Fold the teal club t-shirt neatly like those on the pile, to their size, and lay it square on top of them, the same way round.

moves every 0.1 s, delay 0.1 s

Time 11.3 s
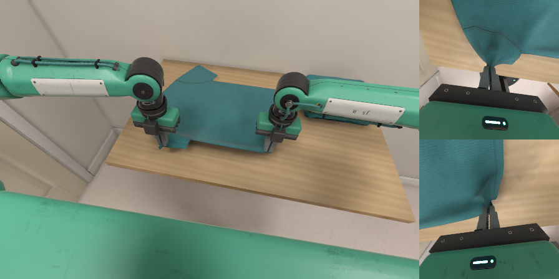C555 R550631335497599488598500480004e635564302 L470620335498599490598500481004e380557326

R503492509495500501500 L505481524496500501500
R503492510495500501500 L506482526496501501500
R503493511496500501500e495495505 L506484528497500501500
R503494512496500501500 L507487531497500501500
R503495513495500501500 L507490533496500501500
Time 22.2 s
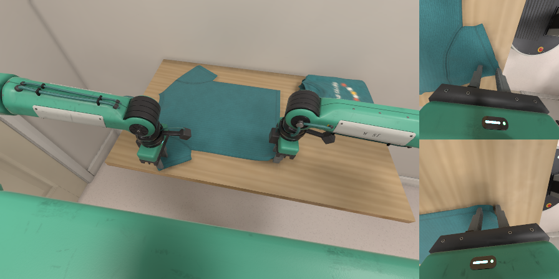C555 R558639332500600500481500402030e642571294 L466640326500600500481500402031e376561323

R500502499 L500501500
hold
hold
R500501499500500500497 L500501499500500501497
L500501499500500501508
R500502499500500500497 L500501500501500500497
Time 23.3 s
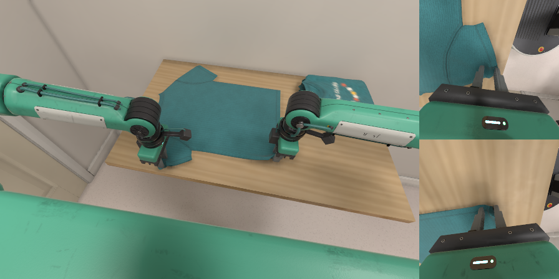C555 R558639332500600500481500402020e642571294 L466640327500600500481500402021e377561323

R500502498499500500497 L500501499500500500497
hold
R500501498499500500497 L500501499500500500497
hold
R500502499500500500497 L500501499500500500497
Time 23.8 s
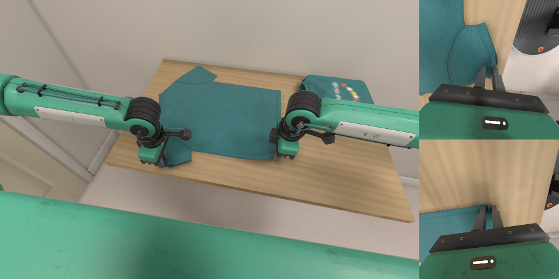C555 R558639332500600500481500402014e642571294 L466640326500600500480500402015e377561323

hold
R500501498499500499497 L499501499500500501497
hold
R499502499500500500497 L500501500500500500497
hold
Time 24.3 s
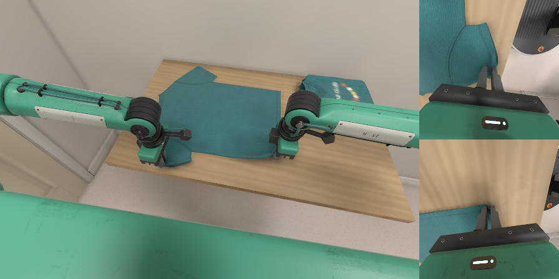C555 R558639332500600500481500402003e642571294 L466640326500600500480500402006e377561324

L500501499501500500497
hold
L500501499500500500500
R500502498499500500496
hold
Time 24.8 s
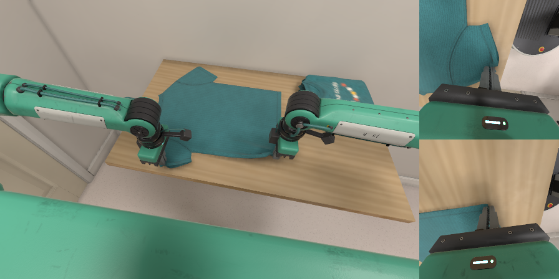C555 R558639332500600500481500402003e642571294 L466640327500600500480500402002e377561324

R500502499500500500500 L500501499500500500508
R500502499500500500508
hold
hold
hold
R499498497500500500505e499496502 L499496498498500501505
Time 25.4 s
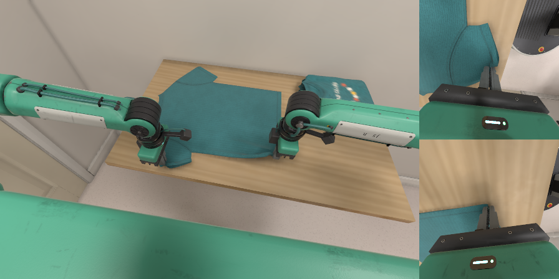C555 R558639332500600500481500402003e642571294 L466640327500600500480500402003e377561324

R499494495 L499492496496500501500
R499494494 L499493494
R499497492 L499497492498500500500
R498499490 L498499490497500501500
R498500489 L498499489496500501500
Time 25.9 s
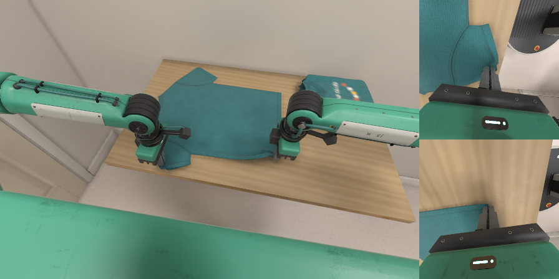C555 R558637329500600500481500402003e643570293 L466638324499600495481495402002e376560323

R498500487 L498500487496500501500
R497499485 L497500485496500501500
R497499485 L497500485496500501500
R497500485 L497499485496500501500
R498500486 L497499486496500501500
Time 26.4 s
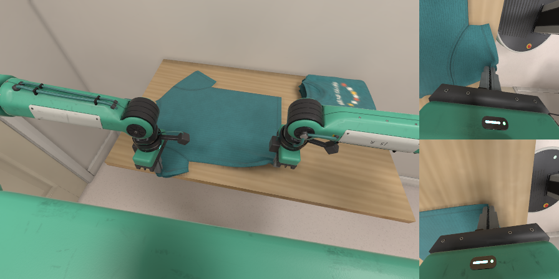C555 R556638322500600500481500402003e644571292 L464638317497599488481488403002e376561323

R498499487 L498500487497500500500
R498499490 L499500490498500500500
R498500492 L499499492498500501500
R499499496499500500500 L499495495498500501500
R500498498498500500500 L500491498498500500500e501492501
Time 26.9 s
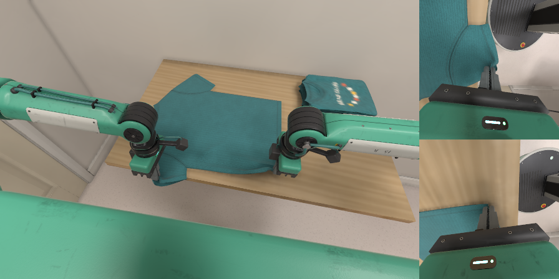C555 R555638317500600500481500402003e644571292 L463637312496598483481483403002e375561322

R500496499497500501500 L500488500498500500500e501491501
R500496499497500501500 L500487501
R501496500496500501500 L500485502498500501500
R500495501496500501500 L501483503497500501500
R500495501496500501500 L502482505497500500500
